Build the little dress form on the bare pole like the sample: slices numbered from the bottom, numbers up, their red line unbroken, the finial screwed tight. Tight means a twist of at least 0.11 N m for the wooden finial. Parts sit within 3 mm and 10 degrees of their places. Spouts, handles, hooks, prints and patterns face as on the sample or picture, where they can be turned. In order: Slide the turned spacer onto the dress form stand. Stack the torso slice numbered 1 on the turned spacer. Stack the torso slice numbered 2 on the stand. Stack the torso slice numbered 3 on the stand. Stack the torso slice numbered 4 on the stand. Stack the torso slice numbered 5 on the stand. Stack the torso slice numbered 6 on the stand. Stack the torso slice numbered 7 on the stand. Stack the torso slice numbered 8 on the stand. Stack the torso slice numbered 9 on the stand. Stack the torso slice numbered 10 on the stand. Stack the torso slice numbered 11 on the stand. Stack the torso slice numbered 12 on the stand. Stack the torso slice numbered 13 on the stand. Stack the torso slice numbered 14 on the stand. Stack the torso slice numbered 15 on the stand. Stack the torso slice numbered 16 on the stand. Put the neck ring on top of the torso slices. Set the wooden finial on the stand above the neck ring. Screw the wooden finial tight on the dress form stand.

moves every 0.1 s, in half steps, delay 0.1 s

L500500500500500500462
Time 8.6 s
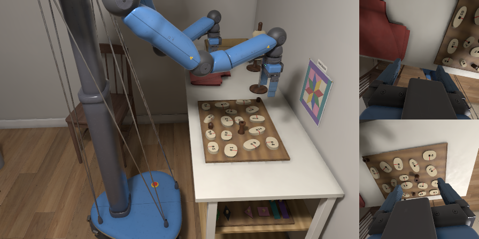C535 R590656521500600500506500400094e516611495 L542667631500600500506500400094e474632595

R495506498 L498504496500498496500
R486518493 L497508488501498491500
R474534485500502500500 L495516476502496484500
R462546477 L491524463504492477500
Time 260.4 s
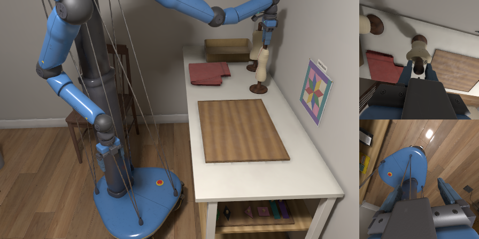C535 R416730488500600500430500429094e361624521 L615646634500600500516500401036e541601609

L500498500500392500500
L500498500500392500500
L500500500500392500500
L500500500500390500500
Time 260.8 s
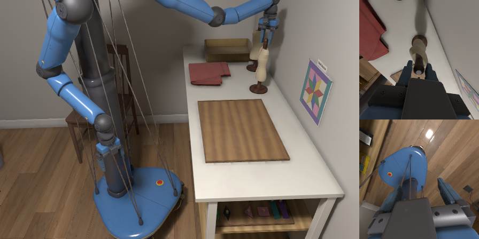C535 R416730488500600500430500429094e361624521 L615646634500600500584500445036e541601609

L500500500500390500500
L500498500500392500500
L500498500500392500500
L500500500500394500500
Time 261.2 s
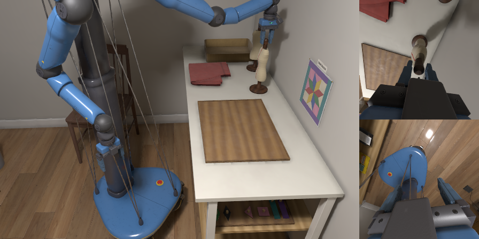C535 R416730488500600500430500429094e361624521 L615646634500600500597500525036e541601609

L500500500500408500500
L500498500500426500500
L500498500500458500500
hold
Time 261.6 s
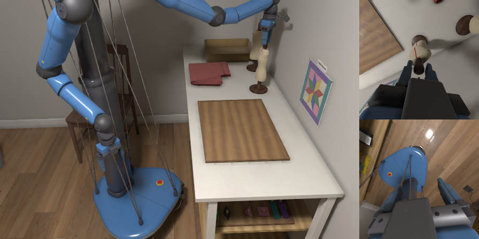C535 R416730488500600500430500429094e361624521 L615646634500600500558501582036e541601609

L499500498500498500500
hold
hold
L498500501500500500482
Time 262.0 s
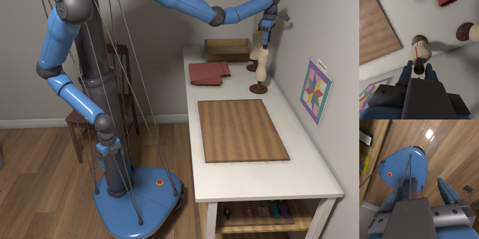C535 R416730488500600500430500429094e361624521 L615646634500600500552501585036e541601609

hold
hold
hold
L500500500500506500500
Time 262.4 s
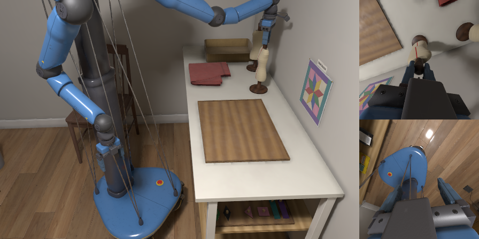C535 R416730488500600500430500429094e361624521 L615646635500600500552501585025e541601609

L500500500502532499500
L500502500501560497500
L499504498500586500500
L499506498500602500500
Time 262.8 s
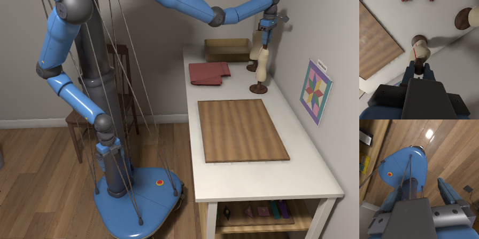C535 R416730488500600500430500429094e361624521 L615646635500600500577500564025e541601609

L500506500500608500500
L500506500500610500500
L499506498500610500500
L499506498500612500500
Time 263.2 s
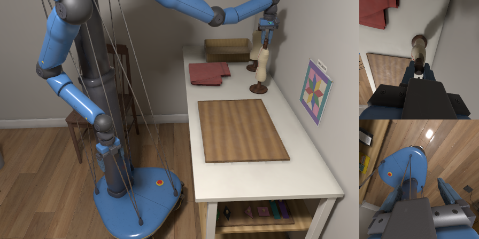C535 R416730488500600500430500429094e361624521 L615646635500600500599500487025e541601609

L499506498500612500500
L499506498500610500500
L499506498500610500500
L499506498500610500500
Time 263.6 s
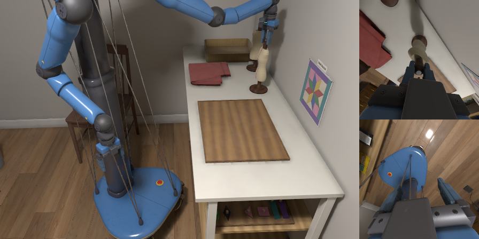C535 R416730488500600500430500429094e361624521 L615646635500600500556500417025e541601609

L499506498500610500500
L499506498501612502500
L499506498501612502500
L500506500500610500500
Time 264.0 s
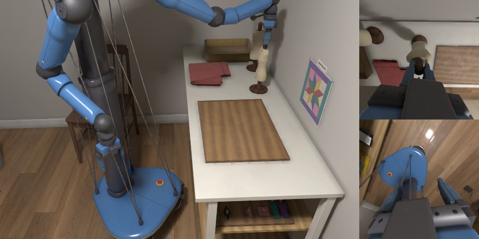C535 R416730488500600500430500429094e361624521 L615646634500600500474500403025e541601609

L500506500500610500500
L499506498500610500500
L499506498500610500500
L500506500500608500500
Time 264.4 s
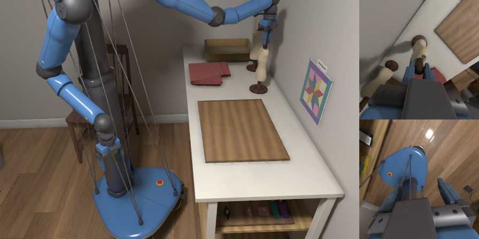C535 R416730488500600500430500429094e361624521 L615646634500600500411500455025e541601609

L500506500500594500500
L500506500500580500500
L500508500500570500500
L500510500500566500500
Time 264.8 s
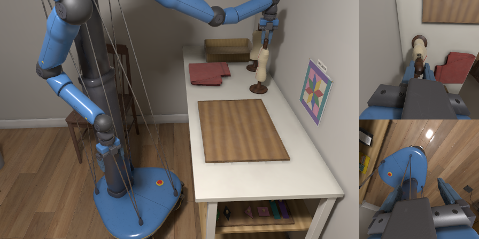C535 R416730488500600500430500429094e361624521 L615646634500600500402500521025e541601609

L500514500500560500500
L500516500500556500500
L499518498500552500500
L500518500501548502500
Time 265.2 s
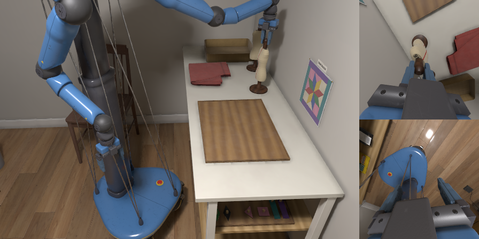C535 R416730488500600500430500429094e361624521 L615647634501600500421501561026e541601609

L500518500499544503500
L500518500498536501500
L500516500500522500500
hold
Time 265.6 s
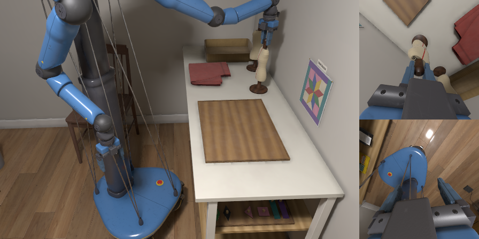C535 R416730488500600500430500429094e361624521 L615647634501600500442501581026e541601609

hold
L500508500
L500502500499500503511
L500500500
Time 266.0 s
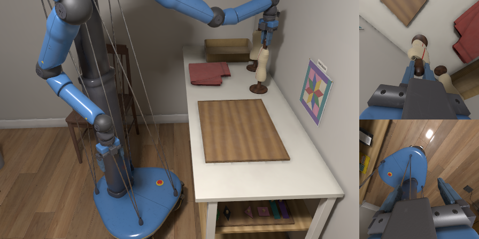C535 R416730488500600500430500429094e361624521 L615647635501600500443500582025e540602609

hold
hold
hold
hold
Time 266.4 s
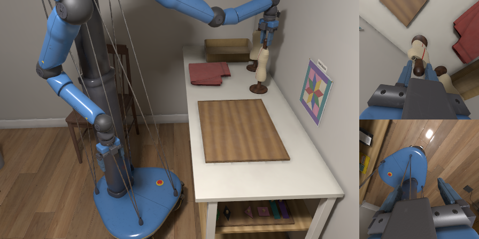C535 R416730488500600500430500429094e361624521 L615647635500600500443500582036e541601609

L500498500500500500514
L500486500502500495500
L502472499504500490500
L502456499506500482500
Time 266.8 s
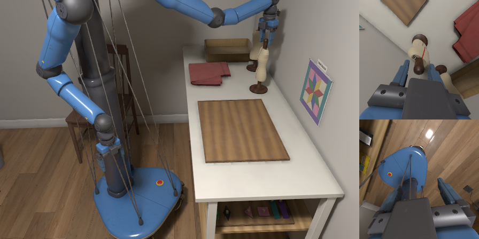C535 R416730488500600500430500429094e361624521 L615645635503600501443501582050e540602609

L500444500508500477500
L480454493508500473500
L457468485509500470500
L440480481511500469500
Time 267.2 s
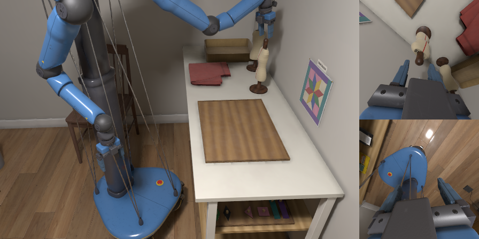C535 R416730488500600500430500429094e361624521 L613635633521597507444506583050e534611607

L435486479509500470500
L440492479509500475500
L449494482507500480500
L464496487505500485500
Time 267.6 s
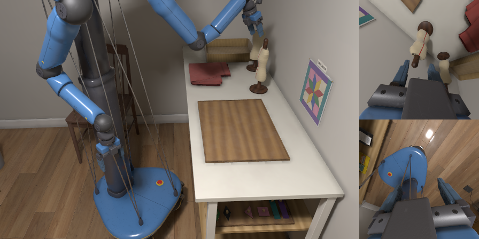C535 R416730488500600500430500429094e361624521 L599632629542590514446512583050e518628602

L477496492503500490500
L488498496
hold
L500502500500500500500
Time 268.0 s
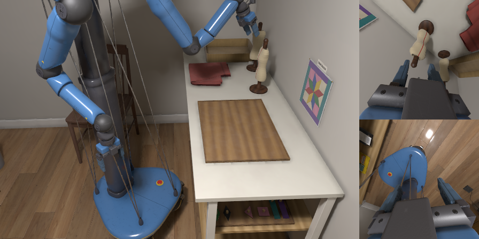C535 R416730488500600500430500429094e361624521 L595631628547587516447514584050e511634599

hold
L500500500
hold
hold
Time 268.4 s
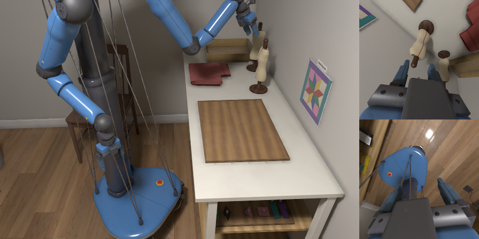C535 R416730488500600500430500429094e361624521 L595631628547587516447514584050e511634599

hold
hold
hold
hold
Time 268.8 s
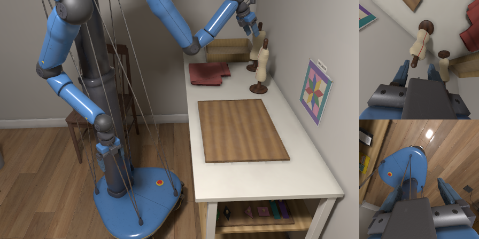C535 R416730488500600500430500429094e361624521 L595631628547587516447514584050e511634599

hold
hold
hold
hold
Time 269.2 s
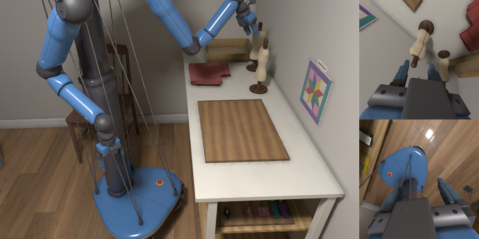C535 R416730488500600500430500429094e361624521 L595631628547587516447514584050e511634599

done
